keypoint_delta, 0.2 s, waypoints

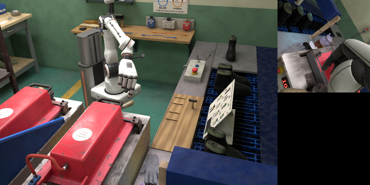R -91 874 1438, -22 96 -18, 27 -12 -96, 31, tips 21 30 177, 21 103 178, 9 62 106, -14 57 94, -30 56 84. Base. Camera 1947, -2 52 85, 100 3 0

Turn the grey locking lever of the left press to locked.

R507528511494496509503506521t500500500i500499500m500500500r500500500l500500500 B500500500
